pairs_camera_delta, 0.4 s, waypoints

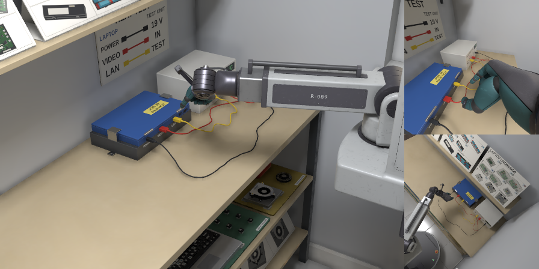R -46 -108 1903, -51 52 69, 53 -44 72, 21, tips 15 20 122, 15 75 123, 6 37 87, -9 31 79, -18 33 70. Base. Camera 1074, -2 -86 -51

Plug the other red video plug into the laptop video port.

done
